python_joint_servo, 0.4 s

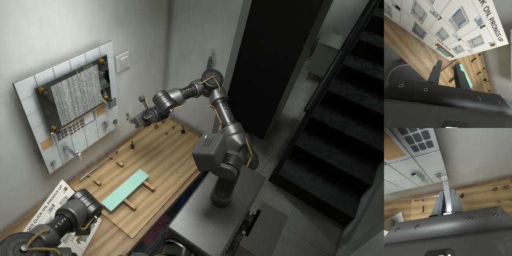R joints 115 37 -109 114 -69 -30 -14, 643 -258 329, 74 -4 -67, -5 -100 0, 14. L joints 129 39 -125 139 -58 -11 -132, 467 238 267, 41 -11 -91, 61 -70 36, 30. Torso joints 762. Base. Camera -57 506 1315, 31 -64 -70, -84 -54 12
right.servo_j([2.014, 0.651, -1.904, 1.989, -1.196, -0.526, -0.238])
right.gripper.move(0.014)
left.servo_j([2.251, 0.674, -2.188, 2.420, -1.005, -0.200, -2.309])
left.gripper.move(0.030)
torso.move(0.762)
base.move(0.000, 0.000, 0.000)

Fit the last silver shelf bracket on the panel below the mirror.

right.servo_j([2.017, 0.440, -1.872, 1.782, -1.218, -0.453, -0.215])
right.gripper.move(0.000)
left.servo_j([2.250, 0.673, -2.188, 2.420, -1.004, -0.201, -2.309])
